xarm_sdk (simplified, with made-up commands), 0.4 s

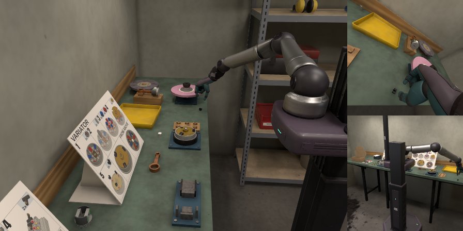R 410 -581 87, 1 1 -100, 93 -37 0, 12, tips 15 28 124, 15 66 126, 6 44 74, -10 41 66, -21 39 60. Base. Camera 443 925 709, 8 -89 -44, -100 -9 0
arm.set_servo_cartesian([409.8, -580.7, 87.4, 179.8, -0.8, 68.3])
arm.set_gripper_position(105)
arm.move_thumb(15.0, 28.0, 124.2)
arm.move_index(14.8, 66.0, 125.7)
arm.move_middle(6.3, 43.7, 74.2)
arm.move_ring(-9.7, 40.6, 66.3)
arm.move_little(-21.0, 38.8, 59.7)
base.move(0.0, 0.0, 0.0)

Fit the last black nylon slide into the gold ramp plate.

arm.set_servo_cartesian([407.2, -591.9, 47.0, 179.8, -0.1, 68.7])
arm.set_gripper_position(102)
arm.move_thumb(15.2, 28.1, 124.2)
arm.move_index(14.5, 64.8, 125.7)
arm.move_middle(6.2, 43.9, 74.4)
arm.move_ring(-9.7, 40.7, 66.0)
arm.move_little(-20.8, 38.8, 59.8)
